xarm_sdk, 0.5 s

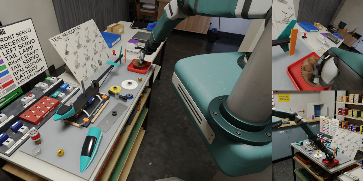R 772 133 57, 5 27 -96, 98 -21 -1, 10, tips 17 29 107, 18 63 108, 7 45 63. Base. Camera -188 359 604, 76 -17 -63, -18 -98 5
arm.set_servo_cartesian([772.2, 133.2, 57.1, -179.5, -16.0, 77.9])
arm.set_gripper_position(91)
arm.move_thumb(17.0, 28.7, 106.9)
arm.move_index(17.5, 63.5, 108.5)
arm.move_middle(6.7, 44.5, 63.1)
base.move(0.0, 0.0, 0.0)

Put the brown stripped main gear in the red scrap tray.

arm.set_servo_cartesian([773.3, 131.0, 44.6, -179.8, -16.0, 78.0])
arm.set_gripper_position(0)
arm.move_thumb(16.9, 32.9, 104.5)
arm.move_index(19.1, 54.5, 104.3)
base.move(-0.1, 0.0, 0.0)
